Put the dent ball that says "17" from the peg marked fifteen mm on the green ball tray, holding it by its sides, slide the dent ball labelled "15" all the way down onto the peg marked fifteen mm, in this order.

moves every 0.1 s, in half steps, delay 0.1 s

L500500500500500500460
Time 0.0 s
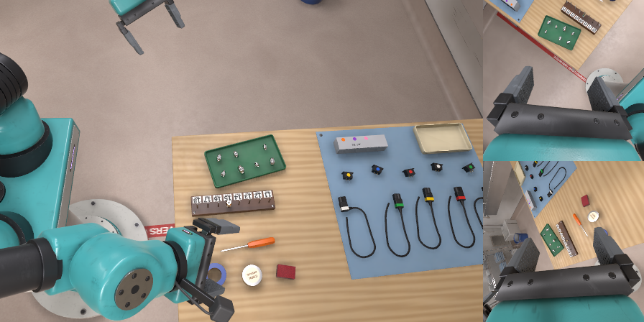C564 R506649278568569526480551416094 L468645392550577460421522442094

L502504494500502500460
L508510488498502500460
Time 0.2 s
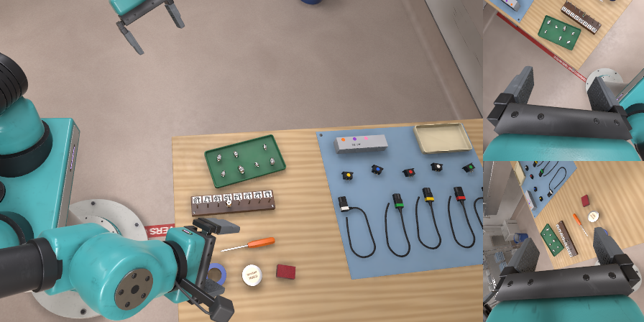C564 R506649278568569526480551416094 L468646391550577460421522443084

L517522474496506502460
L525536461496510502460
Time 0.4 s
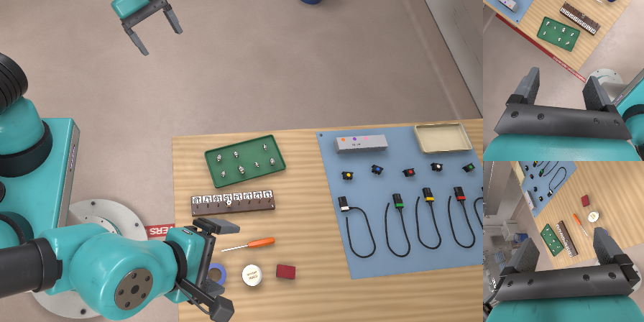C564 R506649278568569526480551416094 L470648389549576458420521444066

L534548445494512504460
L538554437492514504466
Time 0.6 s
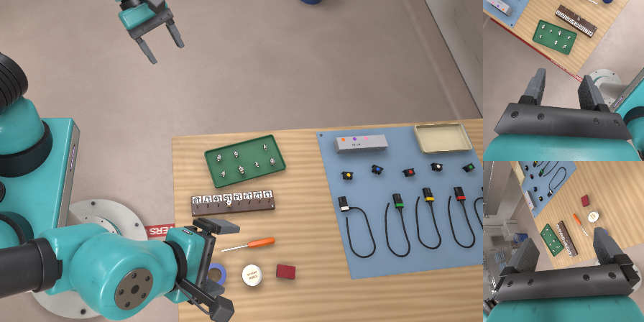C564 R506649278568569526480551416094 L473653383546576454417519447048

L542556435490516504500
L544558433490516504500
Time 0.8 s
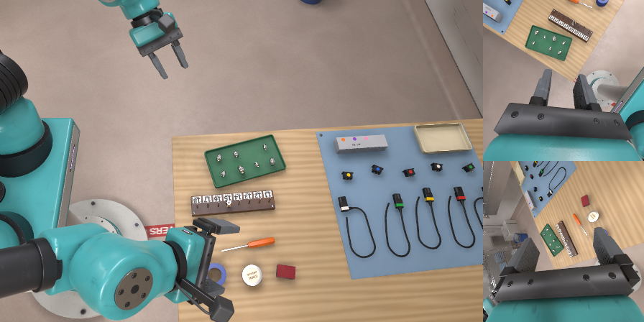C564 R506649278568569526480551416094 L478659376542575449414516452030

L544558431492516504500
L542558433492516504500
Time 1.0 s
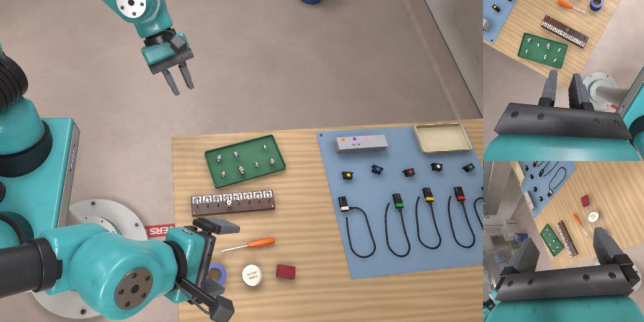C564 R506649278568569526480551416094 L483666368538574444411513456023

L540558433490516504500
L542558433490514502500
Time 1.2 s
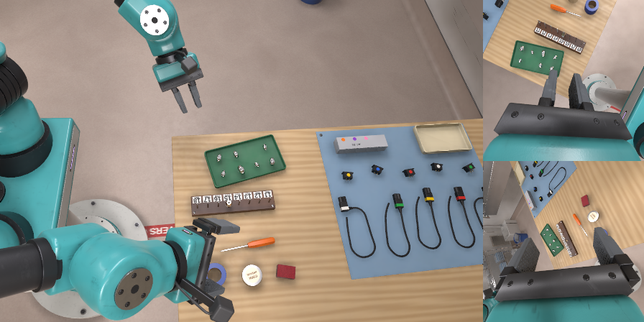C564 R506649278568569526480551416094 L487672361533572440408510461023

L542558433492514502500
L542560433492516504500
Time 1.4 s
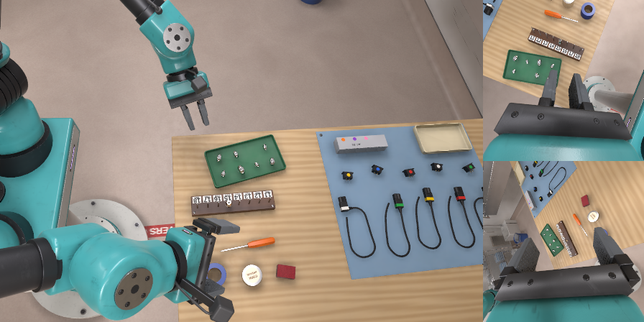C564 R506649278568569526480551416094 L491677355531571437407509464023

L542558433490516504500
L544558433490516504500
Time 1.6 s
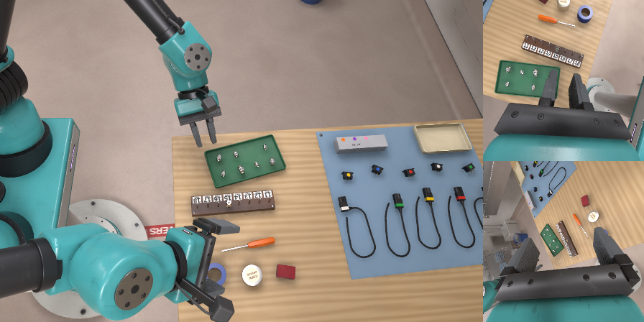C564 R506649278568569526480551416094 L496685346525569432404506471023

L544558433490516504500
L540556435492516504500
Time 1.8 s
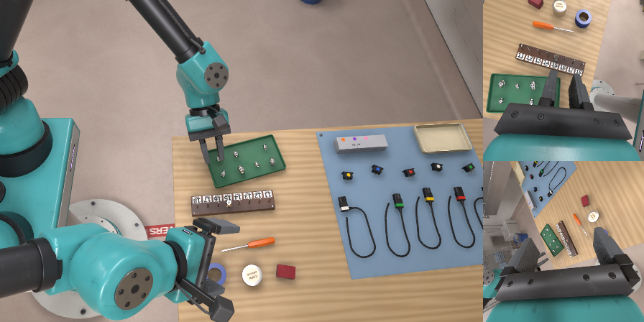C564 R506649278568569526480551416094 L500690340520567429403504476023

L538554439492514504500
L534548445492512502500
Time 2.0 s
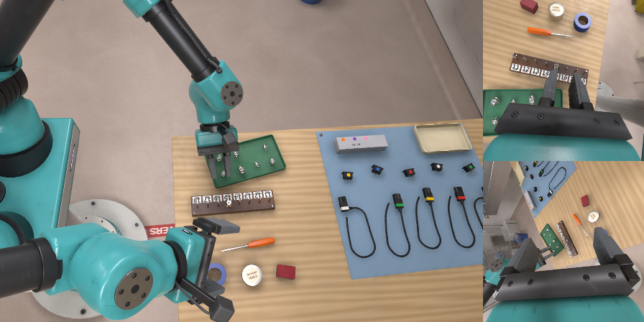C564 R506649278568569526480551416094 L505696333515566426402502482023

L527536459494510502500
L517522472496506502500
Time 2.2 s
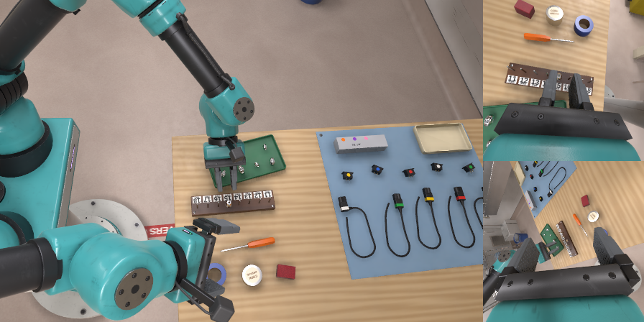C564 R506649278568569526480551416094 L509701327510563423401500487023

L510512486
hold
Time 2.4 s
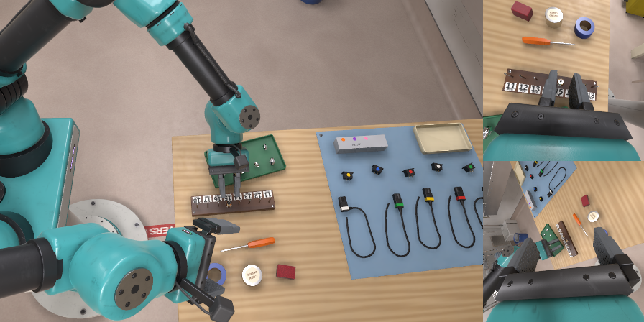C564 R506649278568569526480551416094 L510703325509563423401500488023

L500500500
hold
hold
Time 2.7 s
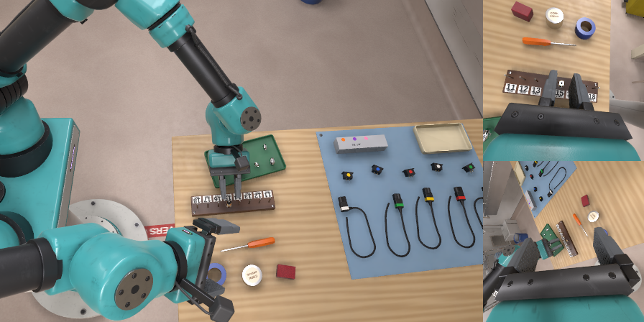C564 R506649278568569526480551416094 L510703325510563423401500488023

L500500500500502500500
hold
hold
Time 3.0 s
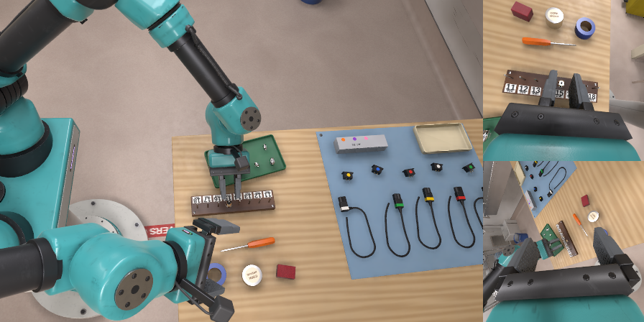C564 R506649278568569526480551416094 L510703325509562422401500488023

L500504496
L500508492
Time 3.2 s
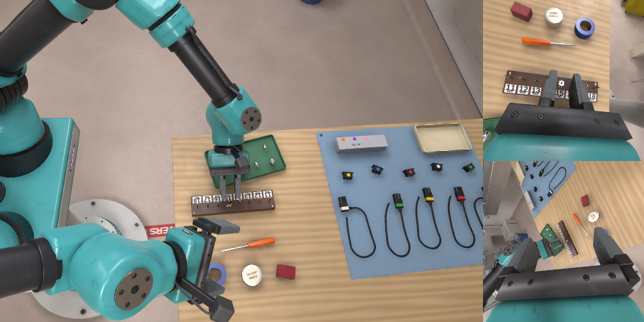C564 R506649278568569526480551416094 L510703325509562422401500488023

L500516488
L500522488
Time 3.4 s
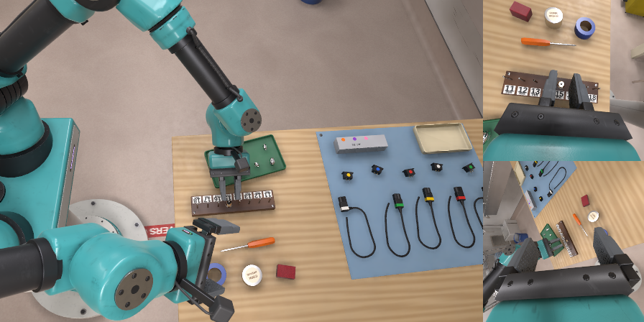C564 R506649278568569526480551416094 L510704324509562422401500488023

L500530490
L500532492
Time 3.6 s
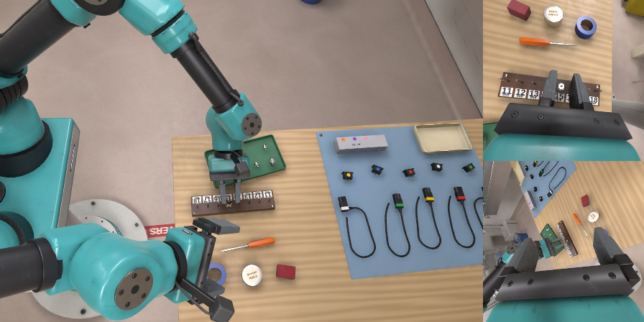C564 R506649278568569526480551416094 L510706323509563423401500488023

L500530494
L500526496
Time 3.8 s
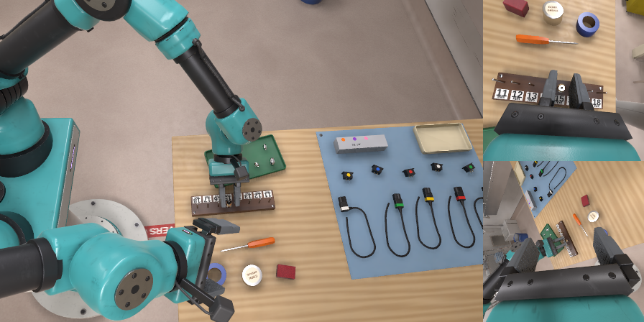C564 R506649278568569526480551416094 L510711321509563422401500488023

L500518500
L500510500
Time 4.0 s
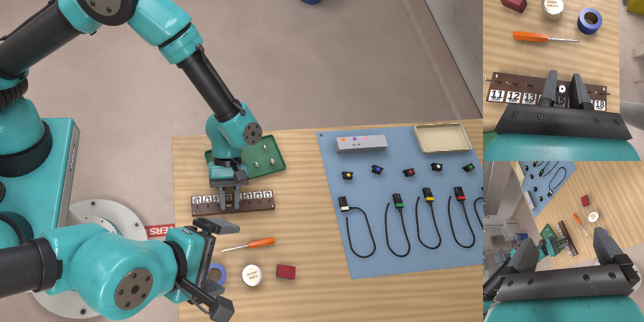C564 R506649278568569526480551416094 L510713321509563422401500488023

hold
hold
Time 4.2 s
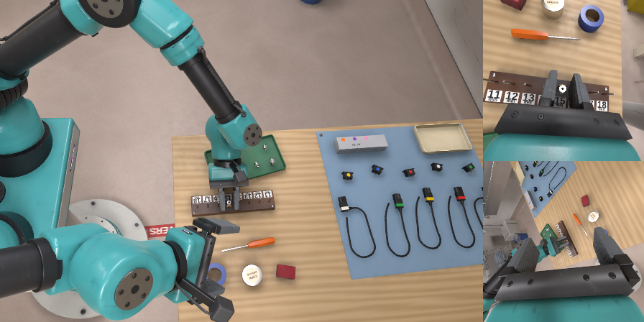C564 R506649278568569526480551416094 L510714321509563422401500488023

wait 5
L500500500500500500496
hold
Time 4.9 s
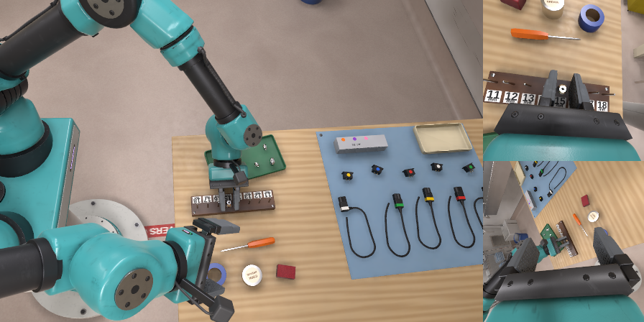C564 R506649278568569526480551416094 L510714321509563422401500488023

hold
L500500500500500500496
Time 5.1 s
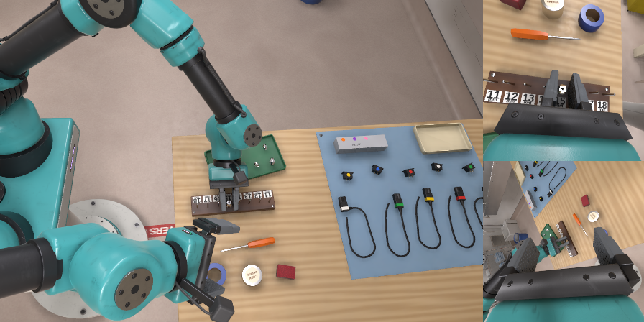C564 R506649278568569526480551416094 L510714321509563422401500488019

hold
L500500500500500500496
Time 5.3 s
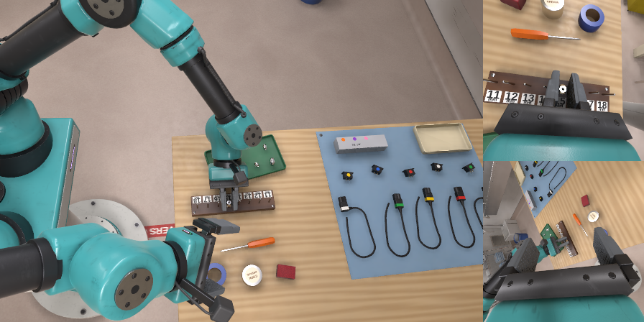C564 R506649278568569526480551416094 L510714321509563422401500488016

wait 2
L500498500
L502494500
L502484500
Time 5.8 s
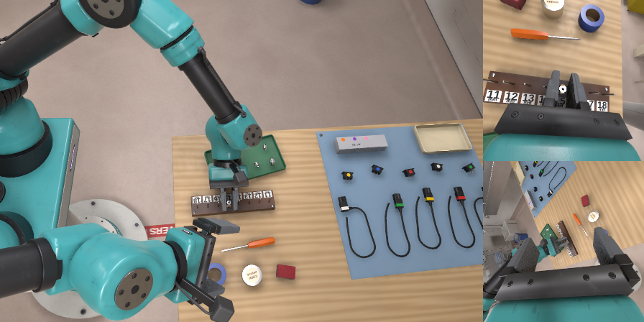C564 R506649278568569526480551416094 L510714321509563422401500488016

L500476500
L500468500
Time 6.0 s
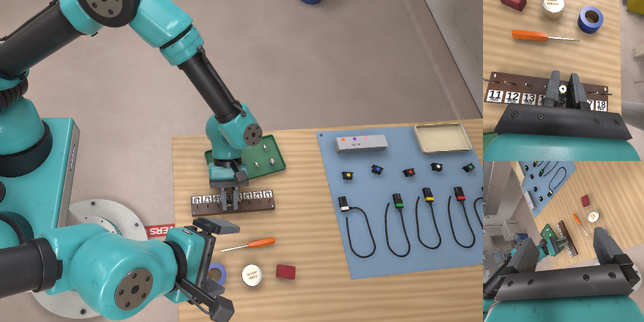C564 R506649278568569526480551416094 L510712321509563422401500488016

L500462500
L502460504
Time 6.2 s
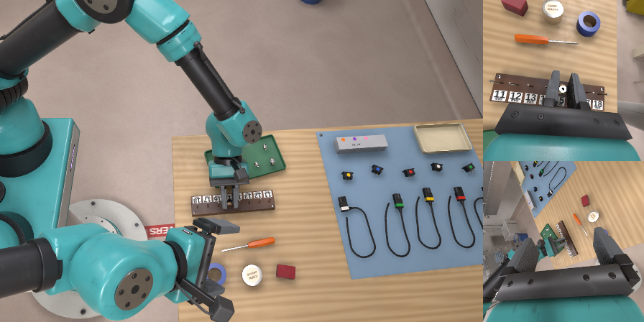C564 R506649278568569526480551416094 L510709321509563422401500488016

L504464510
L509472524
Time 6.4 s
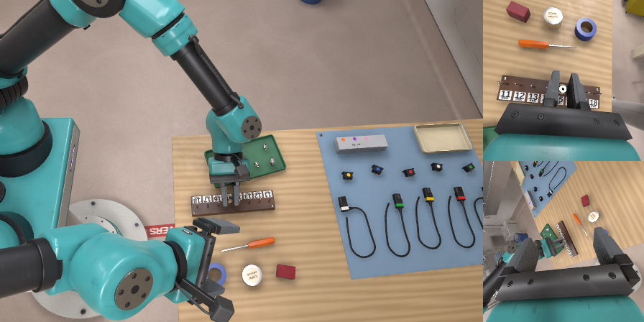C564 R506649278568569526480551416094 L510704322509563423401500488016

L515484540
L520494559
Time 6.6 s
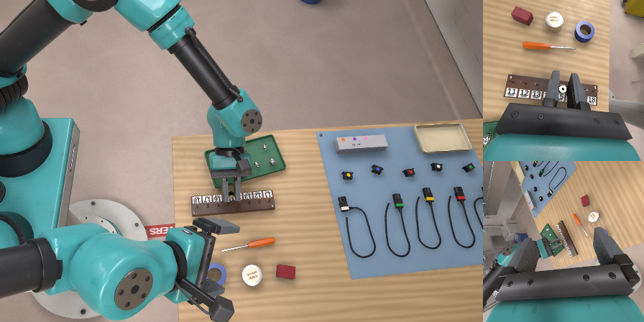C564 R506649278568569526480551416094 L511702324509563423401500488016

L524502575
L528508583
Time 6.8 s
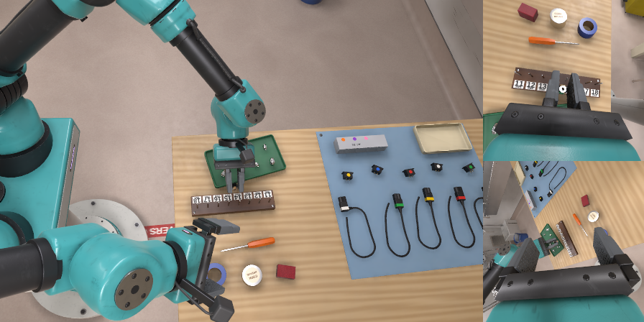C564 R506649278568569526480551416094 L513701330509562422401500488016

L529510587
L527510585
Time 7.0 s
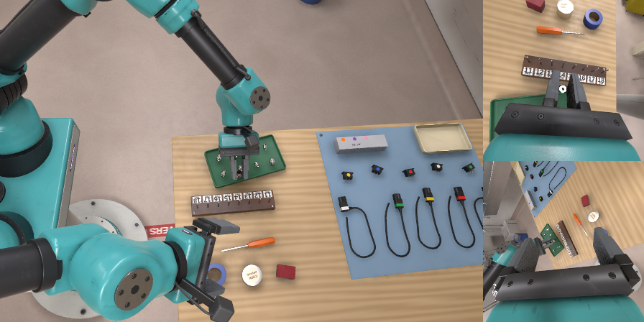C564 R506649278568569526480551416094 L516701339509562422401500488016

L528510583
L524516573
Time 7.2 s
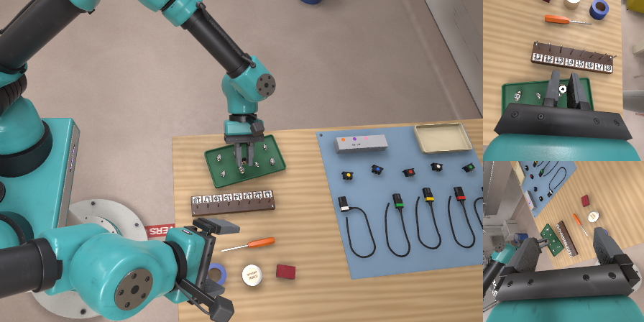C564 R506649278568569526480551416094 L519703349509562422401500488016

L520524561
L515530542
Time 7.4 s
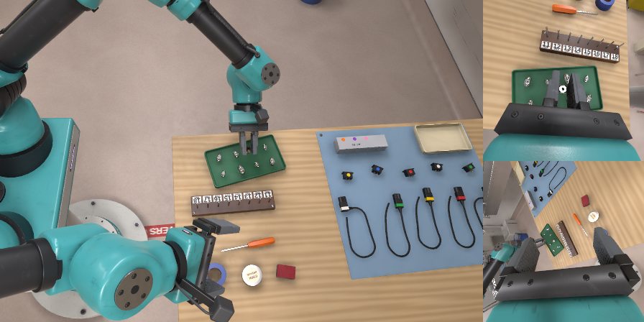C564 R506649278568569526480551416094 L523705359509562422401500489016

L507532522
L504528510
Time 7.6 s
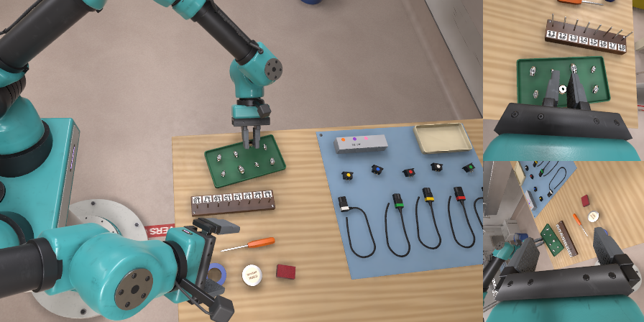C564 R506649278568569526480551416094 L524707362509562422401500489016

L502520504
L500512500
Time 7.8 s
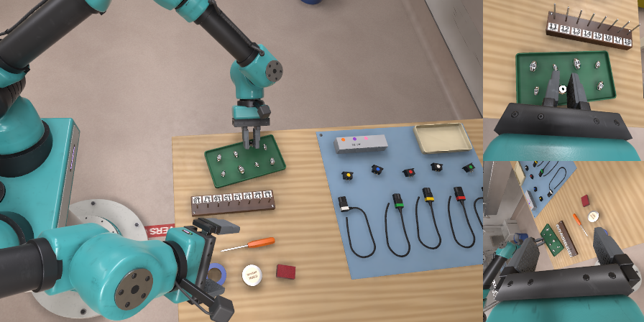C564 R506649278568569526480551416094 L524711364509562422401500489016

hold
hold
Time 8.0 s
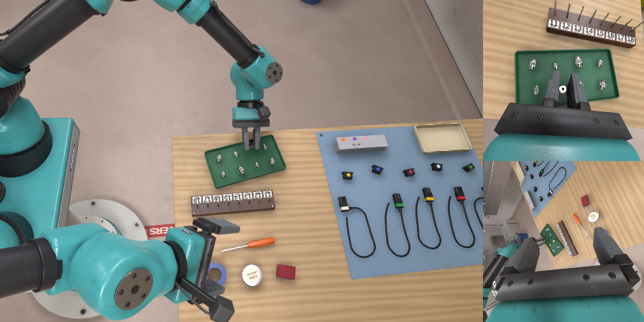C564 R506649278568569526480551416094 L524712363509562422401500488016

L500500500
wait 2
L500504500500500500508
L502508500
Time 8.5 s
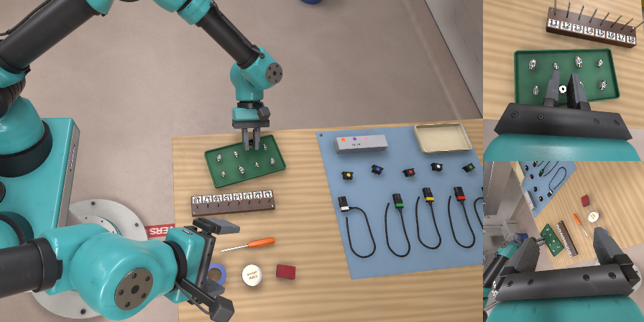C564 R506649278568569526480551416094 L524712363509562422401500488016

L502514502
L502516502
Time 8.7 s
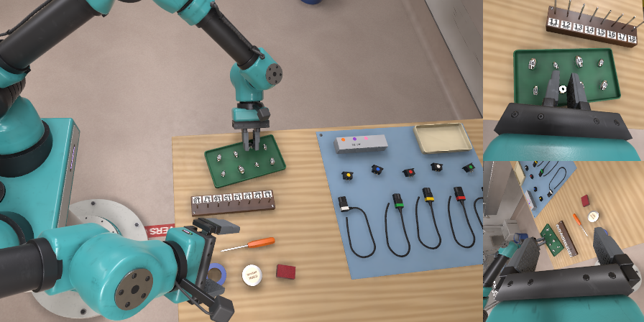C564 R506649278568569526480551416094 L524713363509562422401500488016

L502518502
L502516502
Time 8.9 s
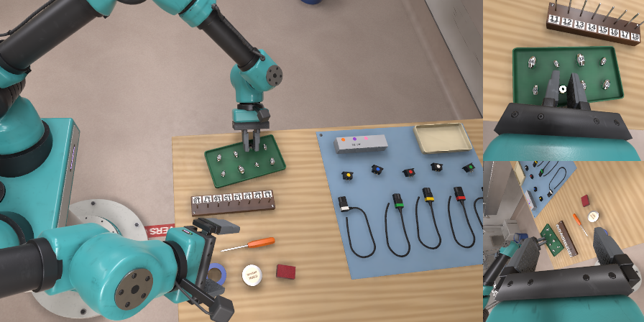C564 R506649278568569526480551416094 L525715364509562422401500488017

L502512502
L500506500
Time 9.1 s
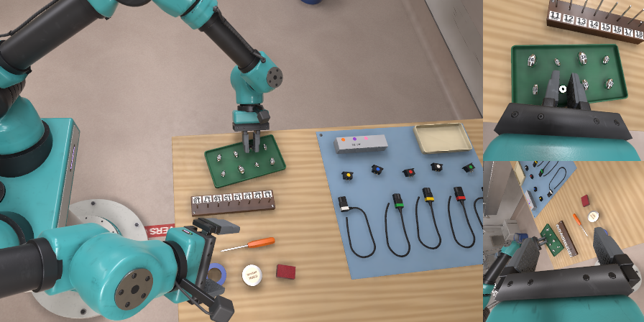C564 R506649278568569526480551416094 L525717364509562422401500488017

hold
hold
L500502500500500500510
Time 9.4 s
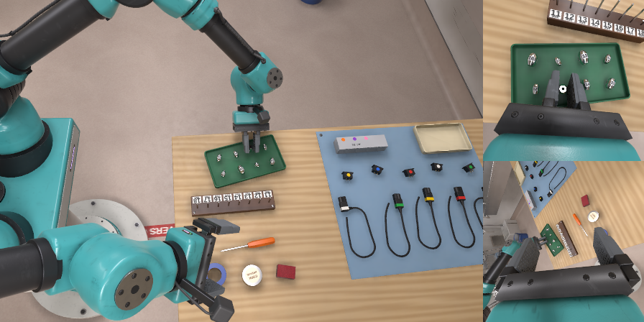C564 R506649278568569526480551416094 L525717364509562422401500488017

hold
hold
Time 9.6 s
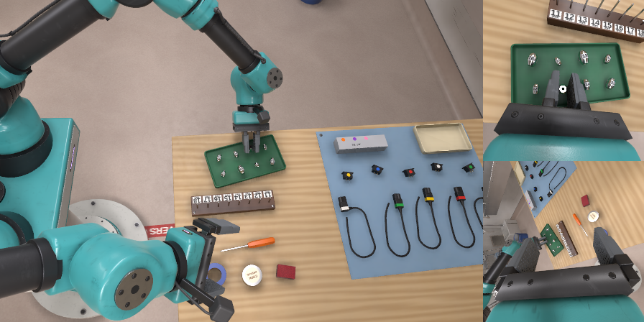C564 R506649278568569526480551416094 L525718364509562422401500488025

hold
hold
L500494498
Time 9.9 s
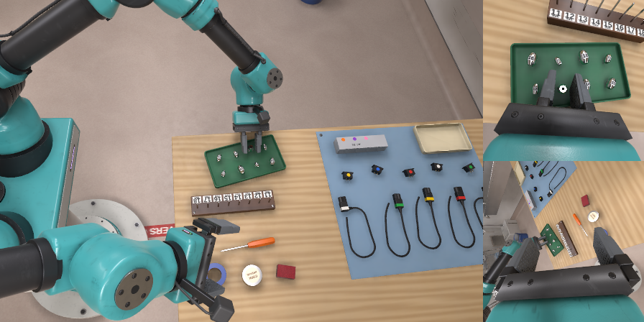C564 R506649278568569526480551416094 L525718364509562422401500488027

L500488498
L498478500
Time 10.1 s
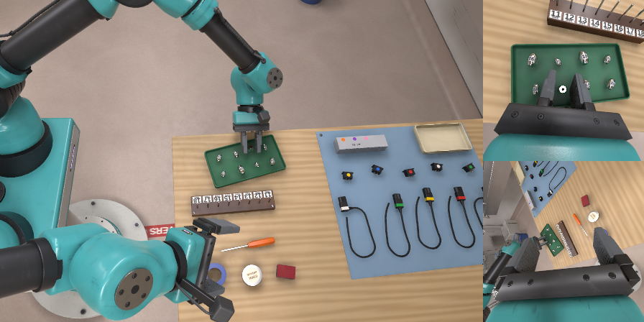C564 R506649278568569526480551416094 L525716364509562422401500488027

L498470500
L496464498500502500500
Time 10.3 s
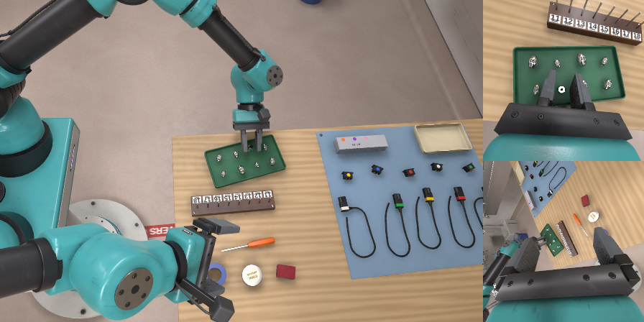C564 R506649278568569526480551416094 L525713364509562422401500488027

L490464496500506500500
L474472491500512500500
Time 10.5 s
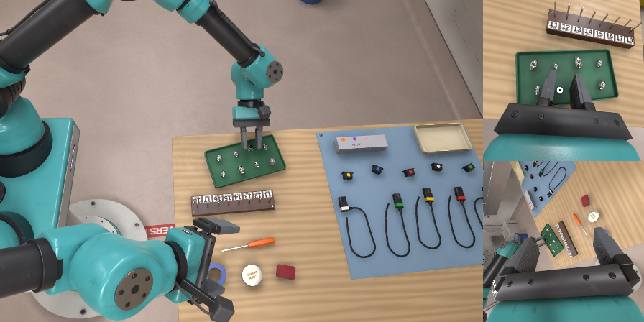C564 R506649278568569526480551416094 L524709363508562422400500490027

L460482485500518500500
L447492480502526500500
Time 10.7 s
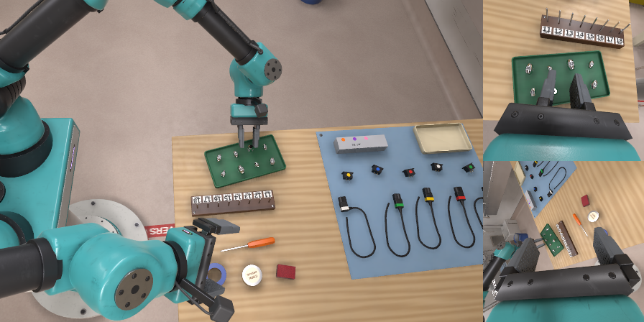C564 R506649278568569526480551416094 L519707362503562422400500497027

L437500476502532500500
L437504476500530502500
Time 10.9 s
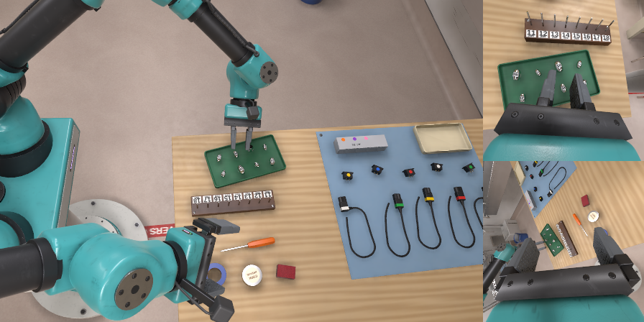C564 R506649278568569526480551416094 L514707360496563422400501506027

L447504480500526502500
L462504487500520500500
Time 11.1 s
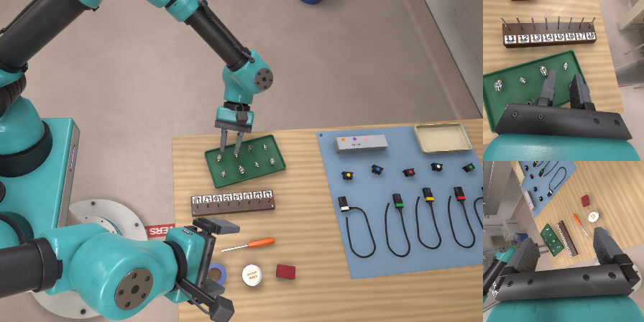C564 R506649278568569526480551416094 L506707357485563424402500519027

L476502491500512500500
L488500496
